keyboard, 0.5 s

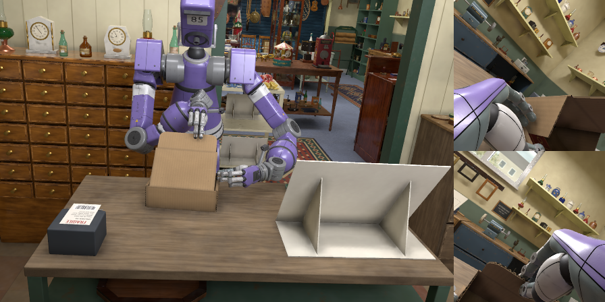R -68 424 1332, -3 73 -68, -4 -68 -73, 0, tips 15 39 124, 25 51 126, 7 52 125, -10 43 55. L 17 544 1292, -99 12 1, 3 13 99, 34, tips 17 -22 124, 23 -71 126, 7 -72 125, -10 -41 66. Base. Camera 630, 2 33 94, 100 -7 0

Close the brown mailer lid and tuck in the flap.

R> f20 w10 k21 j1 L> thumb -1 0 0 index 1 -1 0 middle -1 0 0
